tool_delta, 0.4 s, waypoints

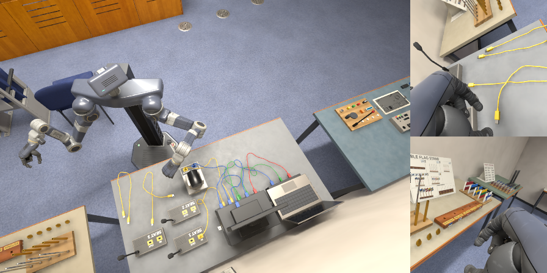R -998 1164 371, -1 88 -47, -71 -33 -61, 18, tips 15 24 124, 15 70 126, 6 44 74, -10 40 66, -21 39 59. L -210 1223 342, 1 100 1, 76 -1 64, 15, tips 15 -26 124, 15 -68 125, 6 -44 74, -10 -40 66, -21 -39 60. Base. Camera 1477, 0 90 43, 100 0 0

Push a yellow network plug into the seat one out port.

R501499499500501501501t500500500i500500500m500500500r500500500l500500500 L499501500500500500499t500500500i500499500m500500500r500501500l500500500 B498474515
